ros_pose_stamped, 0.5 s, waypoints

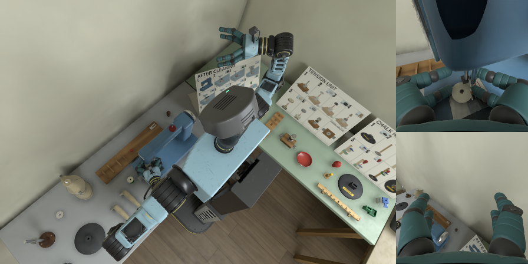R 304 -266 619, 78 56 -28, 61 -79 10, 112, tips 19 -66 131, 19 66 131, -19 66 131, -19 -66 131. L 327 151 72, 88 -33 -35, -36 -93 0, 29, tips 19 23 109, 19 -22 109, -19 -23 109, -19 23 109. Base. Camera -2 308 1290, 18 -35 -92, -73 -68 12
right_pose: {position: {x: 0.3037, y: -0.2655, z: 0.6190}, orientation: {x: -0.748, y: -0.284, z: -0.579, w: 0.156}}
right_gripper: {position: 0.1117}
right_thumb: {thumb_x: 0.0186, thumb_y: -0.0659, thumb_z: 0.1312}
right_index: {index_x: 0.0186, index_y: 0.0657, index_z: 0.1312}
right_middle: {middle_x: -0.0186, middle_y: 0.0657, middle_z: 0.1312}
right_ring: {ring_x: -0.0186, ring_y: -0.0657, ring_z: 0.1312}
left_pose: {position: {x: 0.3272, y: 0.1515, z: 0.0718}, orientation: {x: 0.808, y: -0.149, z: 0.561, w: 0.103}}
left_gripper: {position: 0.0287}
left_thumb: {thumb_x: 0.0186, thumb_y: 0.0225, thumb_z: 0.1090}
left_index: {index_x: 0.0186, index_y: -0.0224, index_z: 0.1090}
left_middle: {middle_x: -0.0186, middle_y: -0.0228, middle_z: 0.1088}
left_ring: {ring_x: -0.0186, ring_y: 0.0229, ring_z: 0.1093}
base: {forward: 0.0000, left: 0.0000, turn_left: 0.000}

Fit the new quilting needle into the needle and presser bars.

right_pose: {position: {x: 0.3035, y: -0.2654, z: 0.6190}, orientation: {x: -0.748, y: -0.285, z: -0.579, w: 0.156}}
left_pose: {position: {x: 0.3228, y: 0.1498, z: 0.0721}, orientation: {x: 0.809, y: -0.152, z: 0.559, w: 0.100}}
left_gripper: {position: 0.0292}
left_thumb: {thumb_x: 0.0186, thumb_y: 0.0229, thumb_z: 0.1088}
left_index: {index_x: 0.0186, index_y: -0.0219, index_z: 0.1090}
left_middle: {middle_x: -0.0186, middle_y: -0.0199, middle_z: 0.1088}
left_ring: {ring_x: -0.0186, ring_y: 0.0200, ring_z: 0.1073}
